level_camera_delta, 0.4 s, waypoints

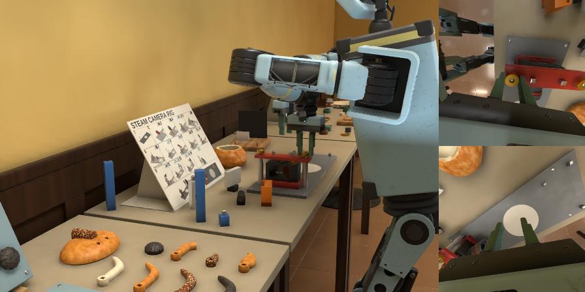R 246 377 1892, -1 100 0, 69 1 73, 37. L 275 391 1609, 0 100 0, -86 0 51, 27. Base. Camera 1376, 0 22 97, 100 2 0

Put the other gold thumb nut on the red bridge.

R500500500500500500500 L500499500500500500512 B500500500
